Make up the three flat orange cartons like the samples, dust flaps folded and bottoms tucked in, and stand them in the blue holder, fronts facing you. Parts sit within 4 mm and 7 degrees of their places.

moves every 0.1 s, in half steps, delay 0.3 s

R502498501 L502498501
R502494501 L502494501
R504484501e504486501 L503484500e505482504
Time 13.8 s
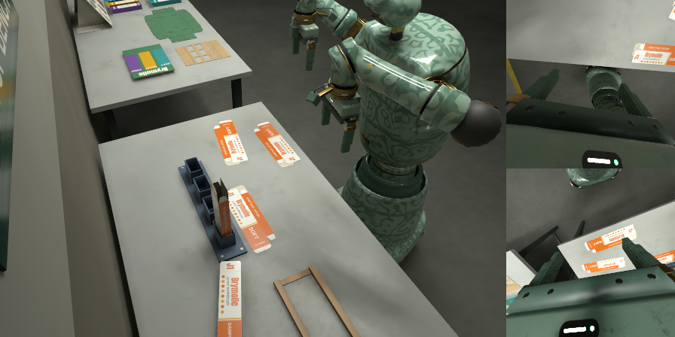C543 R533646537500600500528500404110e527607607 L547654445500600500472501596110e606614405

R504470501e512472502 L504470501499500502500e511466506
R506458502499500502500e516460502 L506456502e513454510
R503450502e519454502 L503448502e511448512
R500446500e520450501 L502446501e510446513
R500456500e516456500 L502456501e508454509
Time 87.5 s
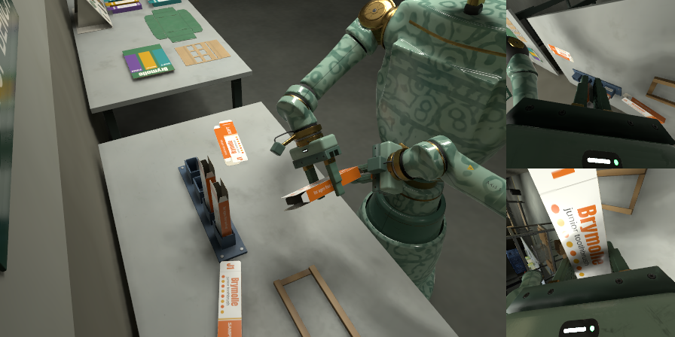C543 R537657397534569436444569546053e529655493 L555665418444570546491550414011e646638356

L497498498505494497500
L500500497
L501502496
L502504494
L499502494
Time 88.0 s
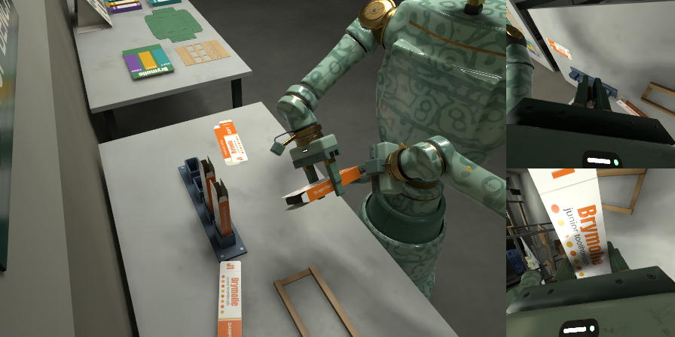C543 R537657397534569436444569546053e529655493 L554664418445569546500555417011e646638356

L495500491
L490498490
hold
hold
L502498501
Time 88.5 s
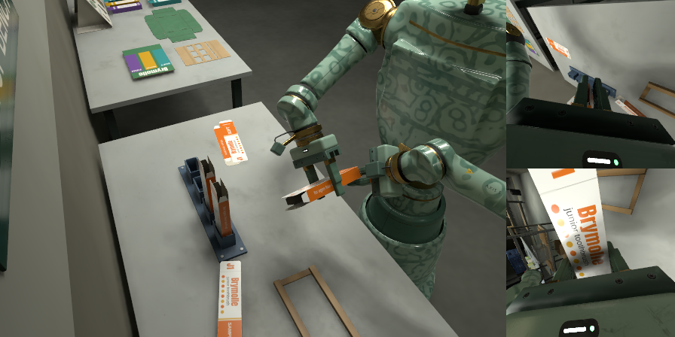C543 R537657397534569436444569546053e529655493 L554665416445569546500555417011e646638356

L509502505
L525508517
L537512524
L528508520
hold
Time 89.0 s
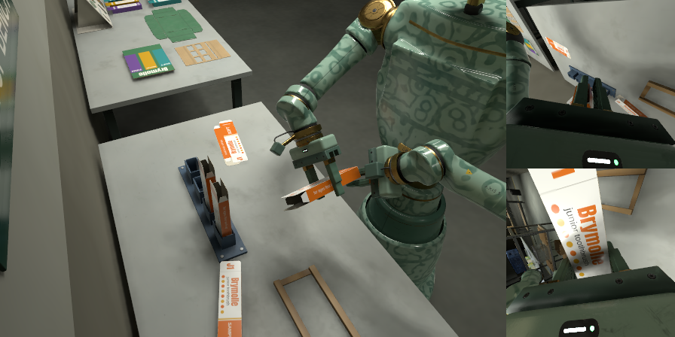C543 R537657397534569436444569546053e529655493 L554665416445569546500555417011e646638356

hold
L500500500
L504496498
L517484491
R499498502500502500500 L532470482501498498540
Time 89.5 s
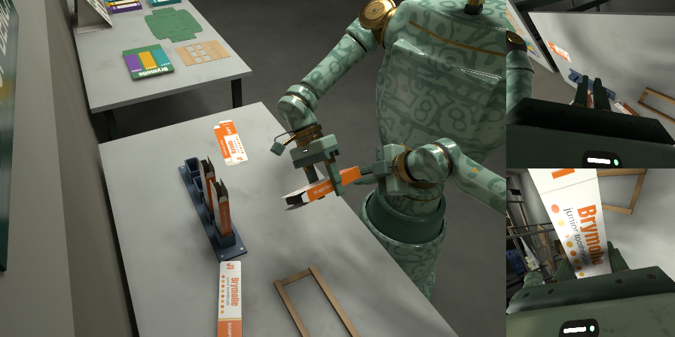C543 R537657397534569436444569546053e529655493 L558667419445569546500555417011e649639356

R491496505499506507500 L543456468508490493540
R477496513496512518500 L545448456517480485539
R453494524497522533500 L528452446531462476500
R433494533496532547500 L506462441545448466500
R418500542497538559500e495512542 L489468433554438458500
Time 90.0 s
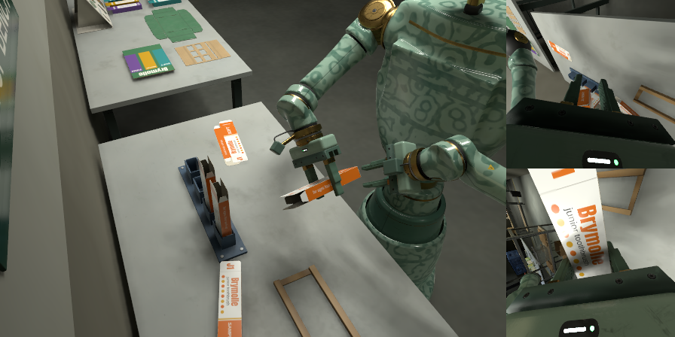C543 R535656397529570435443567547053e528656495 L565660414444570546506558419056e659632353

R413508546499542563500e503520541 L481472431559434455500
R412516547500544564500e509526540 L479474430560430453500
R412524550500544564500e512530540 L479474430561428452500
R416536551502542562500 L479474433560430453500
R421544552504542559500 L481476434559434455500
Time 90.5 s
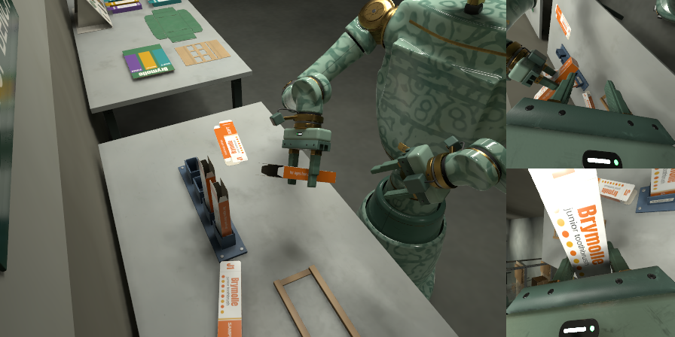C543 R516657407474570433435539566053e528659505 L565651397444568547561572468056e664624351

R432546548503538554500 L481478437555438457500
R445542541504532544500 L484482446547446463500
R461532530504524531500 L489484463534462473500
R478520518502516520500 L493490479521478483500
R491510508 L497496490509488492500
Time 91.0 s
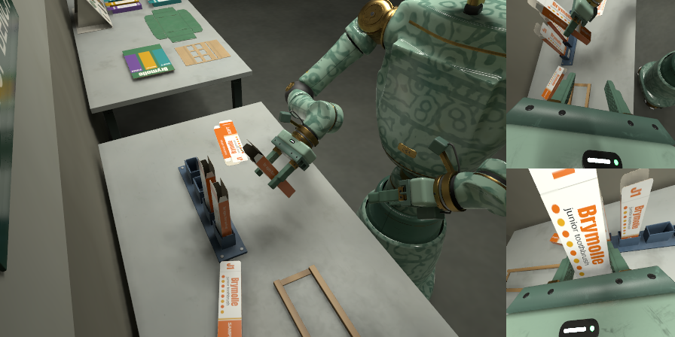C543 R498666419426547451449509586053e531665513 L560645381443567548582541539056e663619350

R498502503500502503500
hold
hold
R491498511498500503500
R477498523498500506500
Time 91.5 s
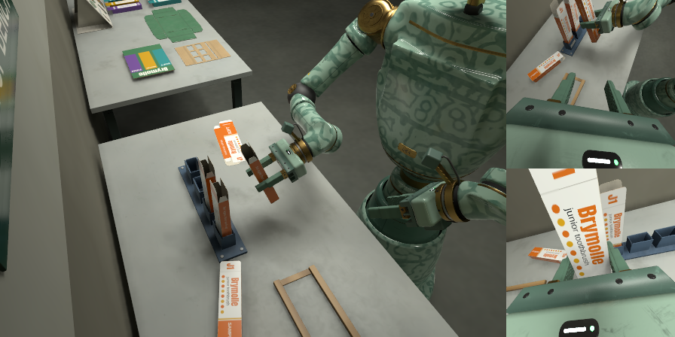C543 R492671423414534462460500592053e532667514 L558643375443567548576520562056e661617350

R458498540496498512500
R441496555494498518500
R429494567491500521500
R427494570491500521500
R427494567491500521500
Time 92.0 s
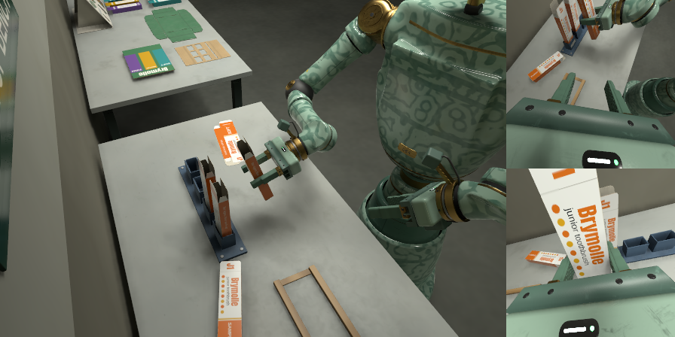C543 R487670428413530462460500592053e530665520 L558643375443567548576521561056e661617350

R429494561492500519500
R427496547494500518500
R430498527496500512500
R431500504497500508500
R433502488
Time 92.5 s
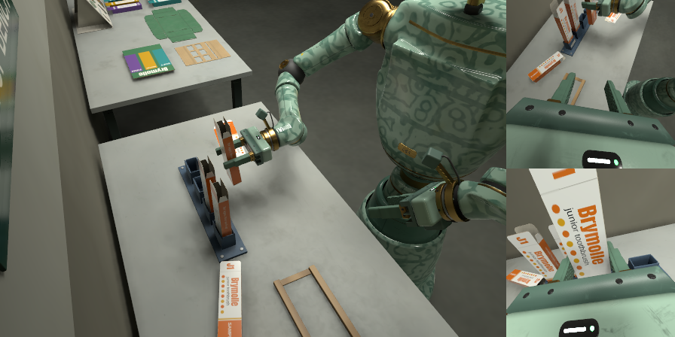C543 R466669446409508460459499591053e525656540 L558643375443567548576521561056e661617350

R445506482
R460510483
R477516490
R492522497
R500526500
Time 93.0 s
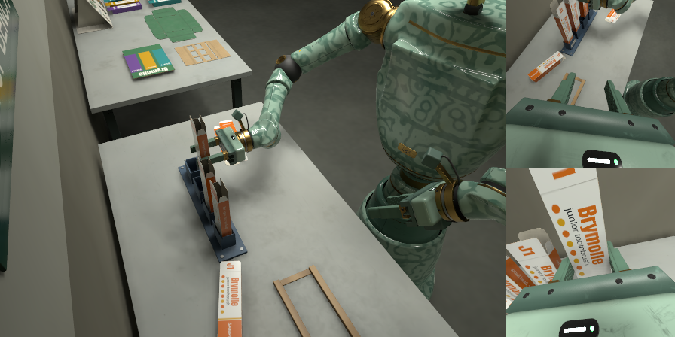C543 R449670446409503459459499591053e522654534 L558643375443567548576521561056e661617350

R502530501
R503536500
R503540500
R502542501
R502540501
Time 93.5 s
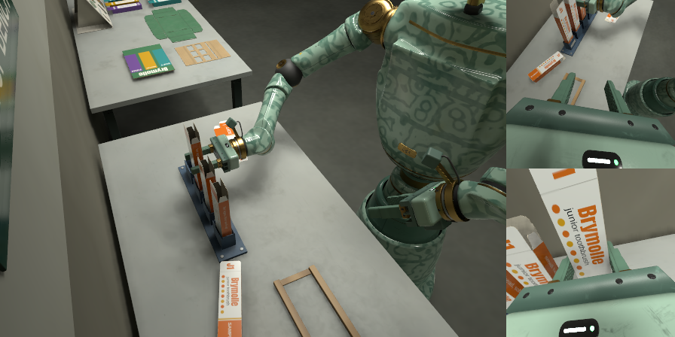C543 R447676445409503460460499591053e523656532 L558643375443567548576521561056e661617350

R502530501
R502518501
R500508500
hold
hold
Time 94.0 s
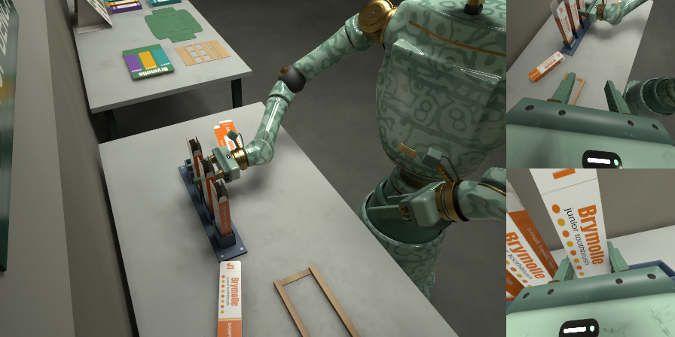C543 R447686445409503460460499591053e525659529 L558643375443567548576521561056e661617350

hold
R500500500
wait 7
R500500500500500500515
hold
hold
hold
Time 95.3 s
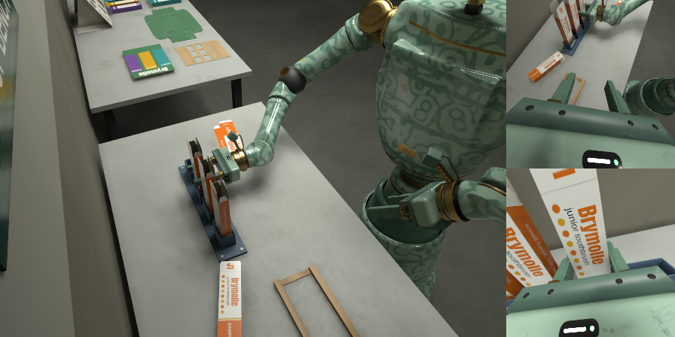C543 R447687445409503460460499591053e525660528 L558643375443567548576521561056e661617350

R508496503
R527494514
R550492524
R568488533
R574486538495500496518
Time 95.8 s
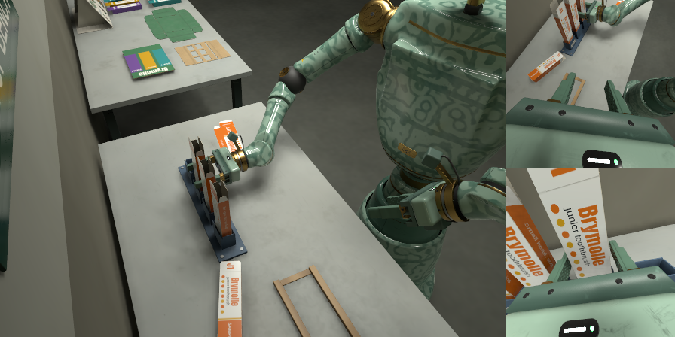C543 R448687445409503460459499591068e526660531 L558643375443567548576521561056e661617350

R561488538485502483500
R543494539472504468500
R520500539457510448500e507486546
R506504538447516435500e502482540
R500506538441522430500e503484535
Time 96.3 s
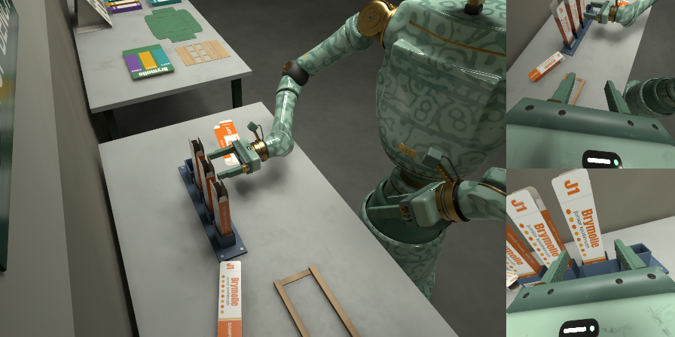C543 R465684454409508460460509591086e531660545 L558643375443567548576521561056e661617350

R500506538441528430500e505488529
R500506538443536430500e503490522
R502506540448542431500
R503506538451546433500
R505506539454552433500
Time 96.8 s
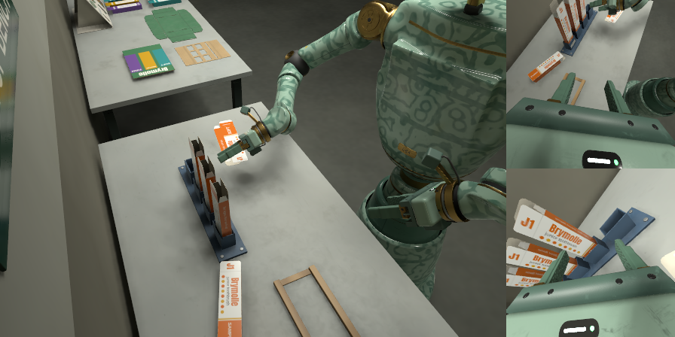C543 R466685463415537462493563578086e531657553 L558643375443567548576521561056e661617350

R505504539458558434500
R505504539461562436500
R505504539464568439500
R505504539471572444500e490498484
R505504539473576448500
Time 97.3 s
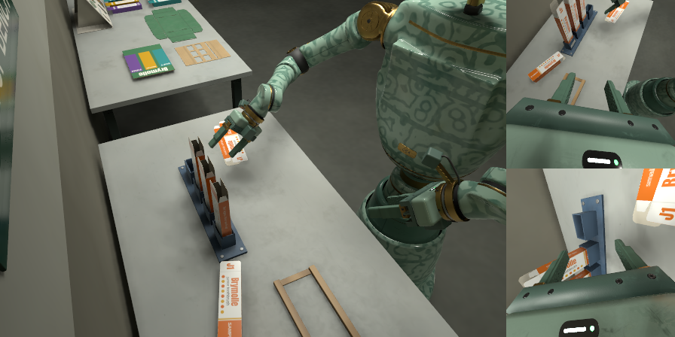C543 R467686474436572472568569525086e532657555 L558643375443567548576521561056e661617350

R505506539476578453500
R505508539477582459500
R503510541479586463500
R502512542480588467500
R502514542482590471500
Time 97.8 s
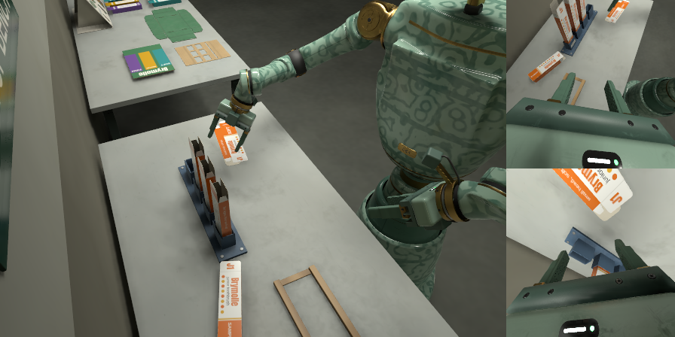C543 R468688485462591483585527454086e529656551 L558643375443567548576521561056e661617350

R501514541484592475500e502498504
R501516541487594477500e502500504
R501516541489594478500e499496507
R499516543491594480500e500492510
R499516543492596481500e500490510
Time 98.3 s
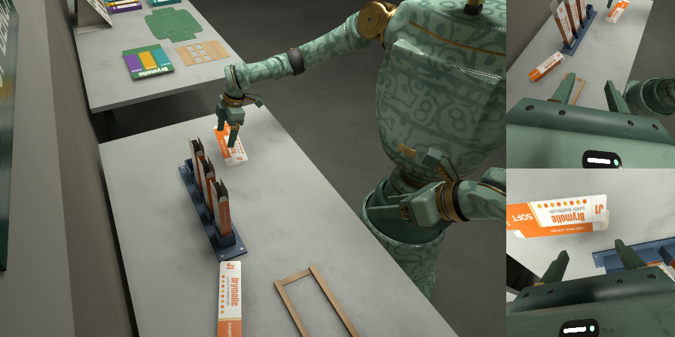C543 R468692496478597490526496403086e529655552 L558643375443567548576521561056e661617350

R502516542496594482500e498492509
R503514541498594483500e495490509
R502514540500594484500e495490509
R499512537503584487500e496490505
R501512531503572490500
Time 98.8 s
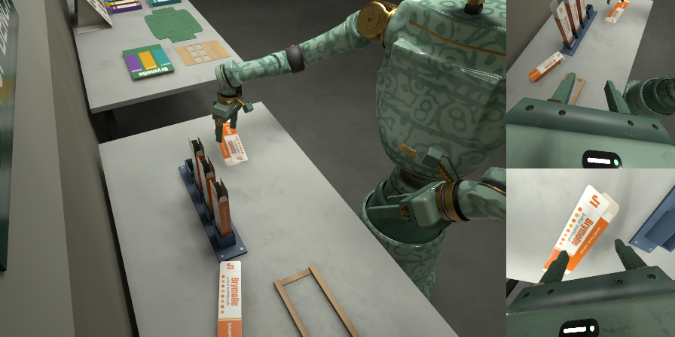C543 R468696507491599496442491419086e529653555 L558643375443567548576521561056e661617350

R501506521503550492500
R502504514502530497500
R501500506501514498500
R502500501
hold
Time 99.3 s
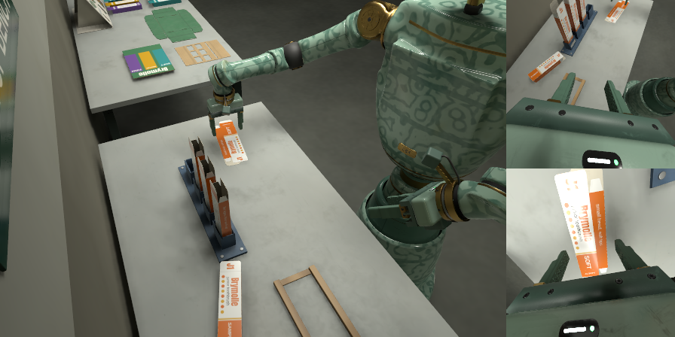C543 R468699514500600500405500469086e528651556 L558643375443567548576521561056e661617350

hold
R500506500
R501516498
R504530498
R504540498500498500500
R504538498
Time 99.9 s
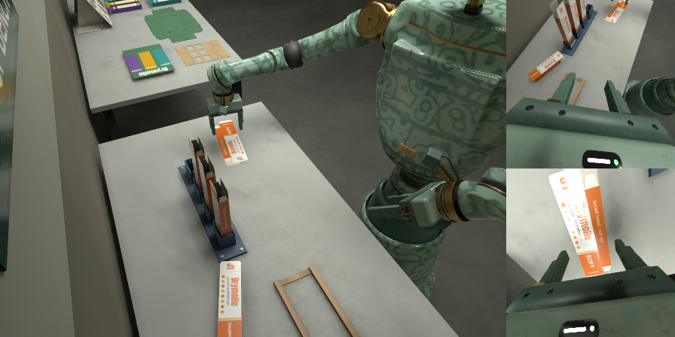C543 R468700515500600500404500472086e528651556 L558643375443567548576521561056e661617350

R504530498
R503522500
R500516500
R500512500
R500506500
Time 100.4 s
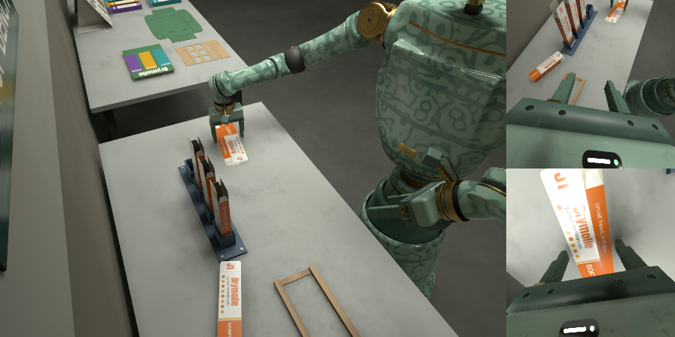C543 R469709514500600500404501472086e530655553 L558643375443567548576521561056e661617350

R502508501
hold
R502506501501500498490
hold
R502506501
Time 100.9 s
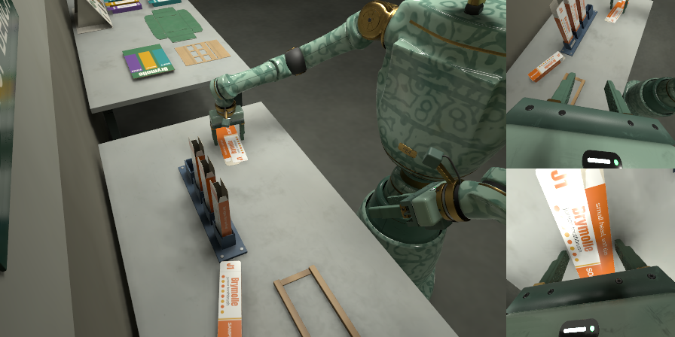C543 R469711514499600500404499471085e530656553 L559643375443567548576521561056e661617350

hold
R502506501500500497497
hold
hold
R502496501
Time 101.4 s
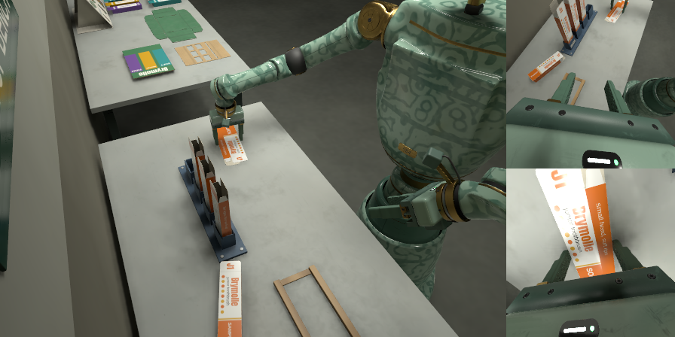C543 R469711514499600500404499471078e530656553 L559643375443567548576521561056e661617350

R502484501502498497500
R504462498501496498500
R508448496500492500500e494486511
R507464498500492500500
R503488500
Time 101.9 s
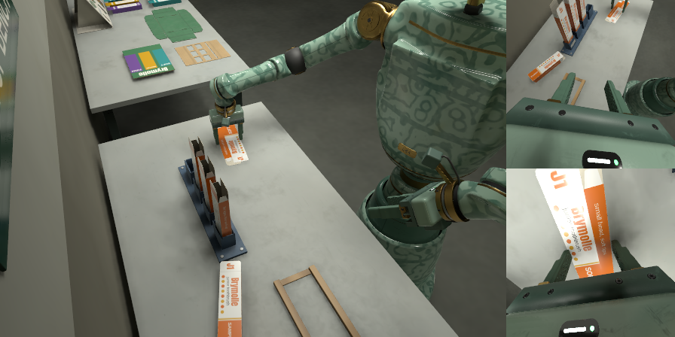C543 R469710514500600500404500471075e530655554 L558643375443567548576521561056e661617350

hold
R500498500500500500511
R500494500
R502488501
R500486500500502500500
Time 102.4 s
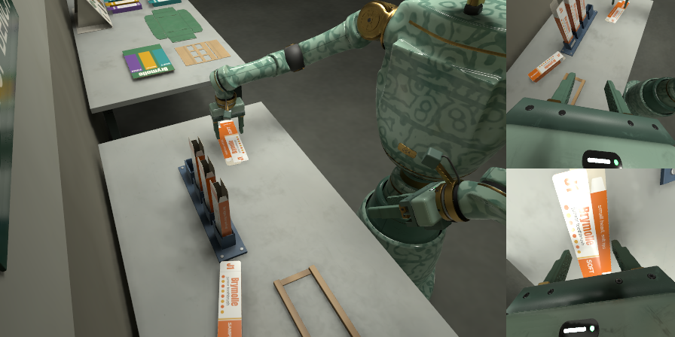C543 R470703514500600500406500467075e529653555 L558643375443567548576521561056e661617350

R500486500500504500500
R499488502500504500500
R499490502500506500500
R498494499500506500500
R498494499500504500500
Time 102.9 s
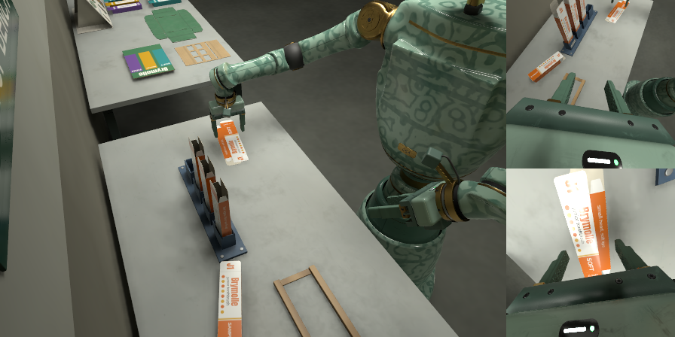C543 R470700513500600500405500468086e529652556 L558643375443567548576521561056e661617350

R500496500500502500500
R502498501500502500500
R502500501
hold
hold
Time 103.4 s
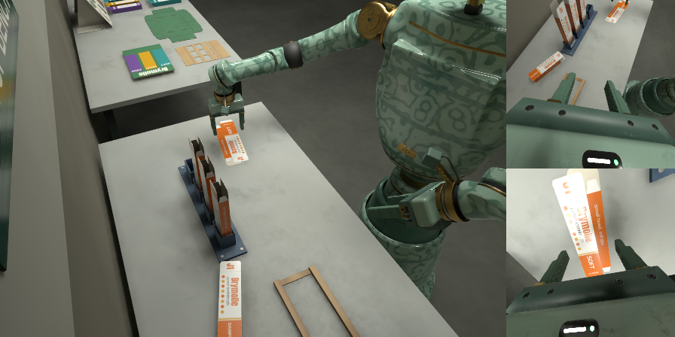C543 R470699513500600500404500472086e528651556 L558643375443567548576521561056e661617350

R500506500
R502516501
R500532503
R499542504
R502540504
R503532502
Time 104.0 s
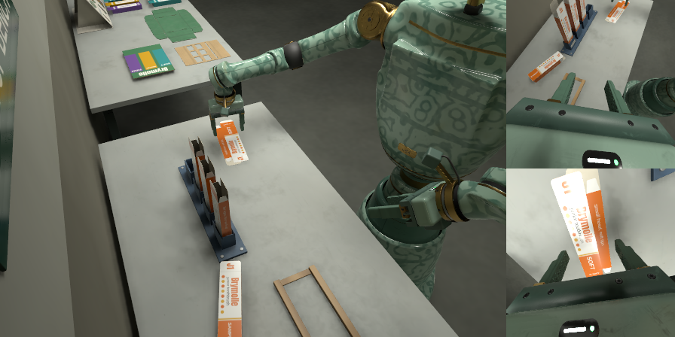C543 R470701514500600500404500472086e529652555 L558643375443567548576521561056e661617350

R502522501
R500516500
R500512500
R500508500
R502506501498500499500
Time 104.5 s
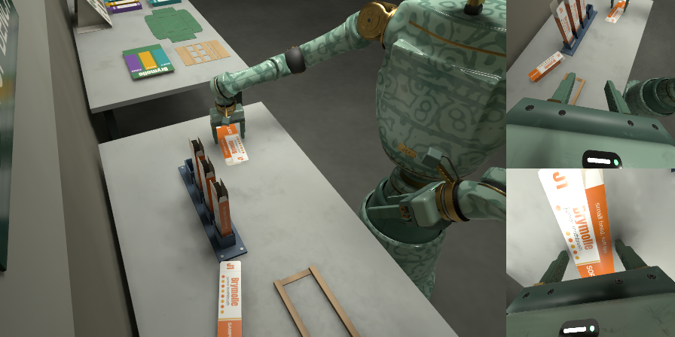C543 R470710514500600500404500472086e530655554 L558643375443567548576521561056e661617350

hold
hold
R502506501501500498489
hold
hold
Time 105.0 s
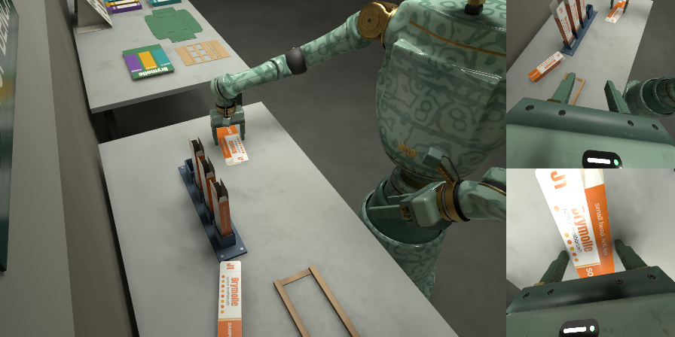C543 R470711514500600499404499472085e531656554 L558643375443567548576521561056e661617350

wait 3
R502496501
R502484501
R504464498501498498500e496492505
R509448492500492500500
R522452482500476500500
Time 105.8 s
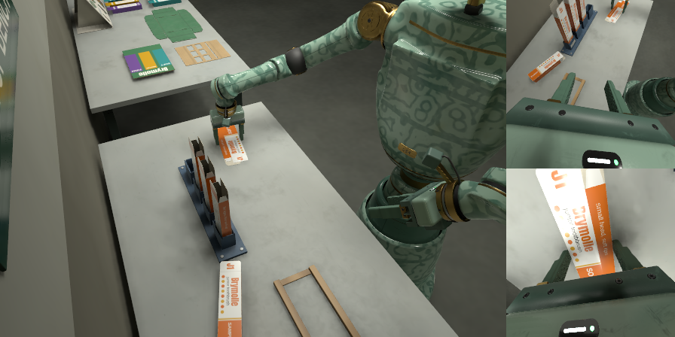C543 R470710514500600500404500472078e530655554 L558643375443567548576521561056e661617350

R535464469498462499500
R550480456497448498500
R558490449497440498500
R561498446497438500500e509518492
R559500448497440500500e510522487
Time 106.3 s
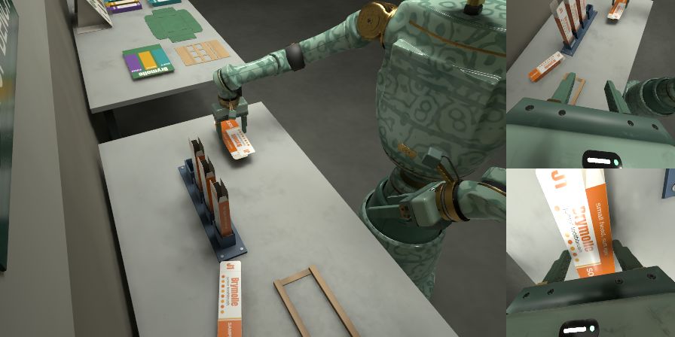C543 R475700509500600500412500453077e530653557 L558643375443567548576521561056e661617350

R555502449498444499500e507518485
R552500454498446499500e505514484
R549500457497448498500e505516484
R546500458496452499500
R545500456497454500500
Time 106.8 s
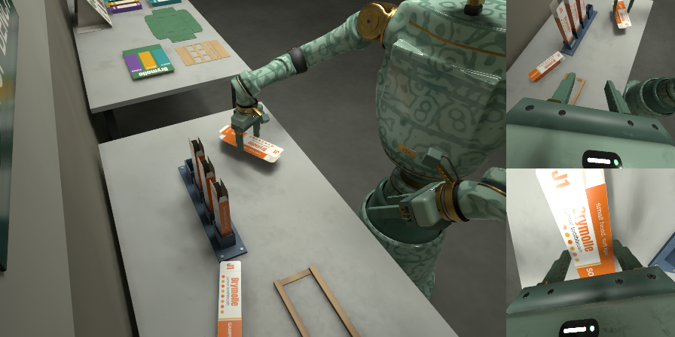C543 R490700495501600499449499414077e532657554 L558643375443567548576521561056e661617350

R542498457497454500500
R539498457496456499500
R535498459496458499500e505520471
R532496456493460499500
R529496454493460499500
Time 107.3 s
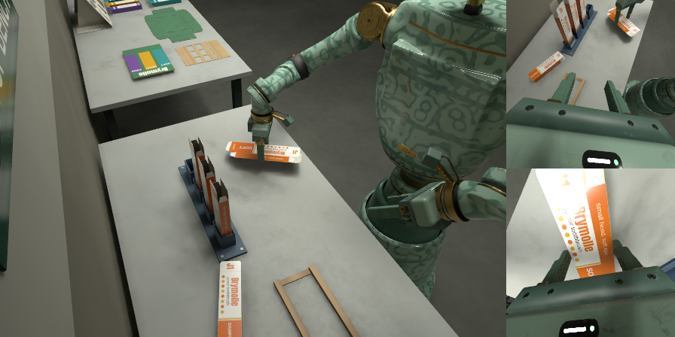C543 R502700484501600497491497400077e532661549 L558643375443567548576521561056e661617350

R526492451493462499500
R523490452491462498500
R520490449488464498500e505516461
R517490450488466498500e508518458
R515488448487466500500
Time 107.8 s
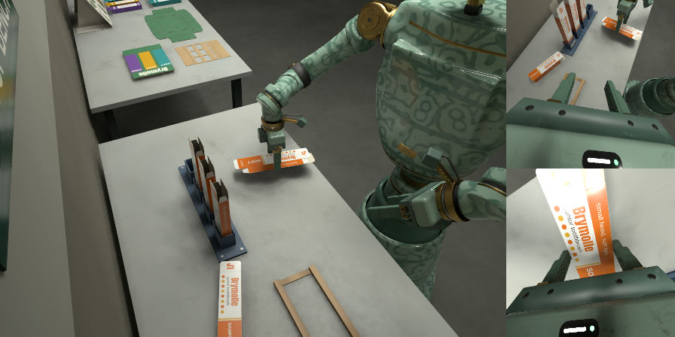C543 R509699473503600493524493403077e532664542 L558643375443567548576521561056e661617350

R512488446487466500500
R512486443486466499500
R511486445484466500500
R510484442483466502500e511512450
R510484442483466502500e514512447
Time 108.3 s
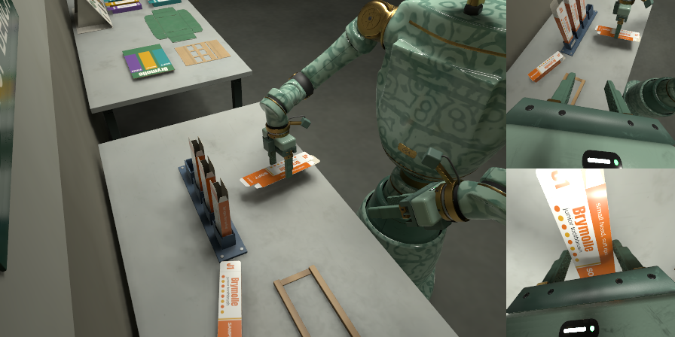C543 R513696458508598484556482419077e533668529 L558643375443567548576521561056e661617350

R512484440483466502500e513508449
R510484439482464504500e513506449
R510484439482464506500e513504449
R511482437481464505500e515502448
R513482436479464507500e515500448
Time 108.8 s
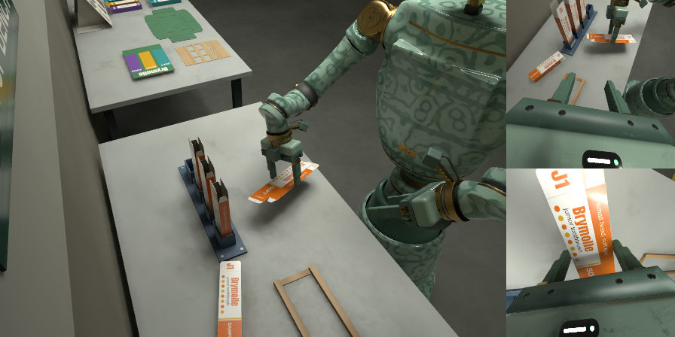C543 R516692442514595473579473445077e536670515 L558643375443567548576521561056e661617350

R514482434478464508500e515500448
R512482433478464508500e515498448
R512482433477464510500e515494448
R512480433476464511500e516490451
R512480433476464511500e514488453
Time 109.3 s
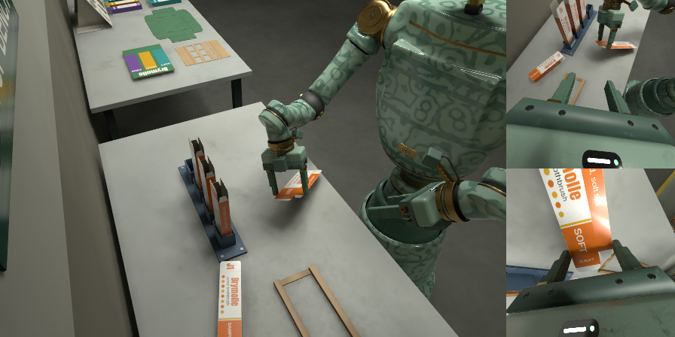C543 R519688425519590462593471479077e540670501 L558643375443567548576521561056e661617350

R512482433476464511500
R512482433474464513500
R513480439475464516500
R511482457480472515500
R505490481488486508500
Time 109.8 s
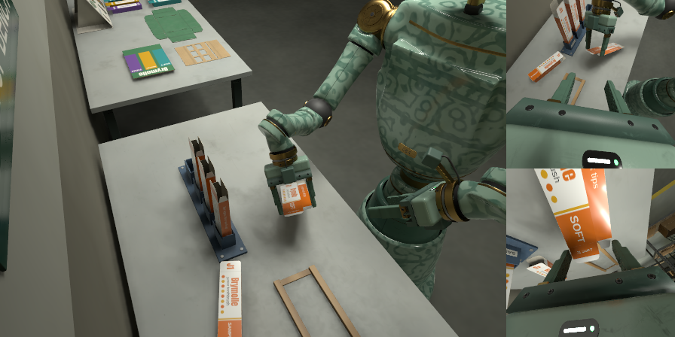C543 R521684409525584452597479513074e543667491 L558643375443567548576521561056e661617350

hold
R500500503500500500500
hold
hold
R500504513504502501511
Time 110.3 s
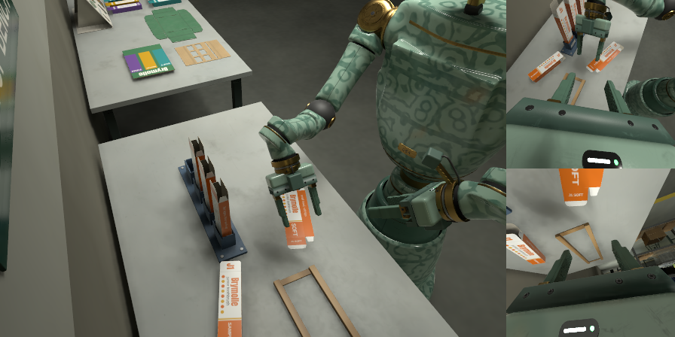C543 R523681399527580446594491534074e543665486 L558643375443567548576521561056e661617350

R498510532509504502500
R497518559516506505500
R495526583525508507500
R496534602533510510500
R494536610534512512500
